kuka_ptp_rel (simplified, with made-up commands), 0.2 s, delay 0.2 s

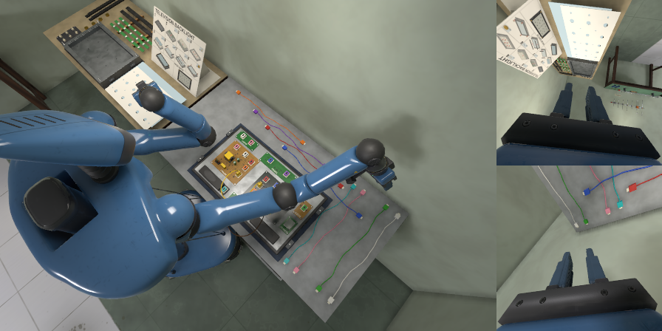R joints 29 76 63 -16 -111 -22, 660 -606 290, 26 -45 -86, 33 87 -35, 28. L joints -28 63 145 -123 -112 -26, 309 289 356, 14 81 -57, -99 14 -4, 28. Torso joints 452. Base. Camera 152 -516 1155, 24 31 -92, 71 -71 -6

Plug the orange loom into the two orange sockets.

R: PTP_REL {A1 0.03, A2 0.14, A3 0.08, A4 -0.01, A5 -0.20, A6 -0.08}
L: PTP_REL {A1 -0.08, A2 0.26, A3 -0.02, A4 -0.14, A5 0.16, A6 -0.19}
SET_torso({t1 -18.1})
